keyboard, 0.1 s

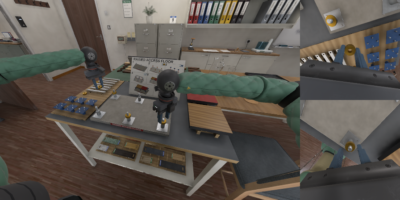R 70 381 353, 0 100 0, 79 0 61, 42. L -360 349 630, 0 100 0, -69 0 -73, 30. Base. Camera 453, 0 60 80, 100 0 0

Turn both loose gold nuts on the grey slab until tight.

R> f1 q2 L> d24 s3 q3 x9
